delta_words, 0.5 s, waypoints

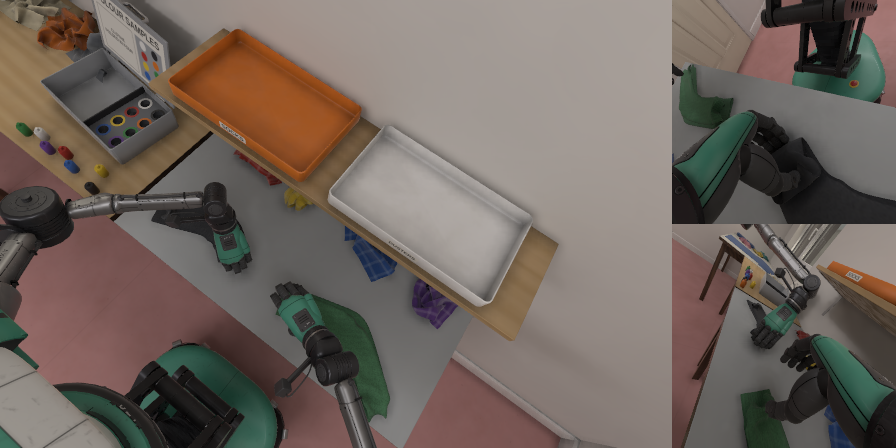R -21 855 148, -18 94 29, -53 -34 78, 60, tips 15 9 124, 21 84 125, 4 85 125, -13 85 122, -28 86 110. L -185 956 316, -9 97 24, -32 -25 91, 44, tips 15 -17 125, 21 -76 125, 4 -77 125, -12 -77 122, -27 -79 109. Base. Camera 978, 10 91 40, 99 -11 0

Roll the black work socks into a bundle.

R right 0 open 1t500500500i500500500m500500500r500500500l500500500 L right 0 close 13t500492500i500507500m500506500r500508500l500507500 B500500500
